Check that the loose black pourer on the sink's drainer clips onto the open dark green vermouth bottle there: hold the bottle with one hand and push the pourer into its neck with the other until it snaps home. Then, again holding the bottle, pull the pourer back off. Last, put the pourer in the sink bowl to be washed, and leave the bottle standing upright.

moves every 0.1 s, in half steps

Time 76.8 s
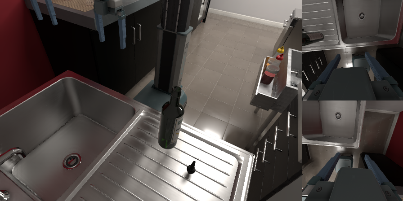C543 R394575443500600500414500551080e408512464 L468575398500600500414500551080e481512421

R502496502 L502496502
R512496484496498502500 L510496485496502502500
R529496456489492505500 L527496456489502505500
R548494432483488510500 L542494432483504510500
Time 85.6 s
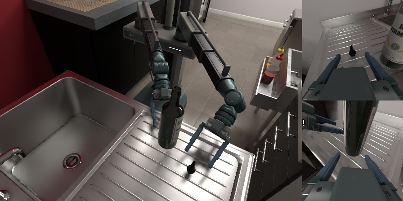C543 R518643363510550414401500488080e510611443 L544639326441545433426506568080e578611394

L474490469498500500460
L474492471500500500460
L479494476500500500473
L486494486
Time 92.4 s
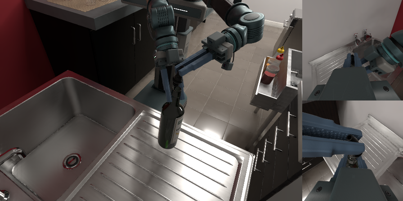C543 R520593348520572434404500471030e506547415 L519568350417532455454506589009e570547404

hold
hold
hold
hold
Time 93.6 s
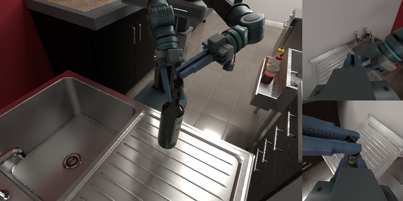C543 R520593348520572434404500471030e506547416 L520570350418535456455506589009e570547403

L496510502503500494500
L494510501503500492500
L494512501503500492500
L496510502505500491500
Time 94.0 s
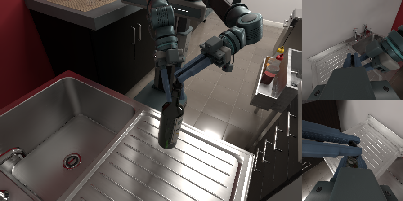C543 R520593348520572434404500471030e506547416 L519574349420541457455506589009e568547402

L498510502505500493500
L498508502503500494500
L499506504503500494500
L499506504503500494500
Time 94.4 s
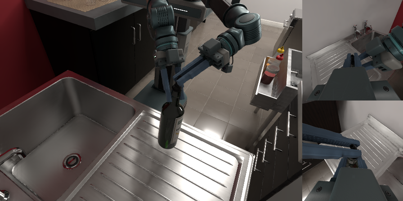C543 R520593348520572434404500471030e506547415 L519576349421545458455505589009e567547402

L500510502503500494500
L498510502503500494500
L500510502503500492500
hold
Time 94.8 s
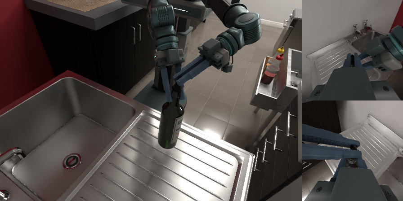C543 R520593348520573434404500471030e507547415 L519576349422545458455505589009e567547402

L498510502
L498506502501500496500
L500502502500500498500
L500498504
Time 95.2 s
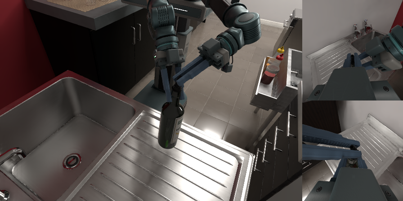C543 R520593348520573434404500471030e507547415 L519576349422545457455506589009e567547402

L500498504500500500500
hold
hold
L500492502498500502500
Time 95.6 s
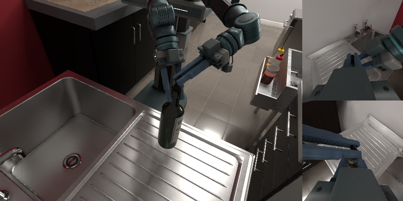C543 R520593348520572434404500471030e507547415 L519576349422545457455506589009e567547402

L500488502
L500484504497500504500
L500482504
L501478506497500506500
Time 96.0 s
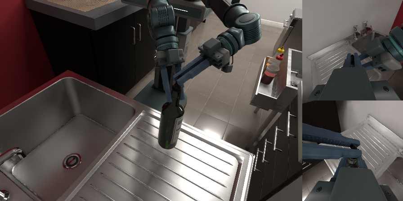C543 R520593348520572434404500471030e506547416 L519575349421543457455506589009e568547402

L501482506497502506500
L501480506497502506500
L503478506495500507500
L503476506495500509500
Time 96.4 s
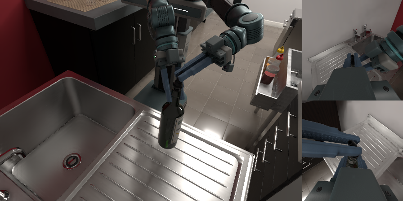C543 R520593348520572434404500471030e506547415 L520572349419539456455506589009e569547403

L503476506495500509500
L503478506495500509500
L501480506
L500486504499500504500
